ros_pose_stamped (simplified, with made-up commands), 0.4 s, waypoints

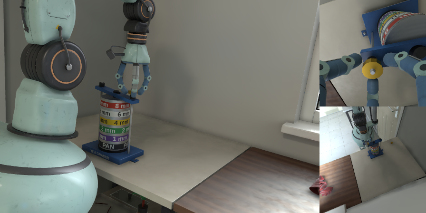R 237 -60 980, 1 0 -100, 79 61 1, 36, tips 0 -26 146, 23 13 147, -23 13 146. Base. Camera -576 -576 1168, 87 44 -23, 47 -88 10
pose: {position: {x: 0.2373, y: -0.0595, z: 0.9803}, orientation: {x: 0.442, y: 0.897, z: 0.003, w: 0.004}}
gripper: {position: 0.0363}
thumb: {thumb_x: 0.0000, thumb_y: -0.0259, thumb_z: 0.1463}
index: {index_x: 0.0227, index_y: 0.0129, index_z: 0.1466}
middle: {middle_x: -0.0228, middle_y: 0.0133, middle_z: 0.1462}
base: {forward: 0.0000, left: 0.0000, turn_left: 0.000}

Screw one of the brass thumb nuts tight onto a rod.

pose: {position: {x: 0.2375, y: -0.0596, z: 0.9804}, orientation: {x: 0.037, y: 0.999, z: 0.002, w: 0.003}}
thumb: {thumb_x: 0.0000, thumb_y: -0.0254, thumb_z: 0.1463}
index: {index_x: 0.0229, index_y: 0.0126, index_z: 0.1465}
middle: {middle_x: -0.0221, middle_y: 0.0126, middle_z: 0.1461}
base: {forward: -0.0001, left: 0.0000, turn_left: 0.000}
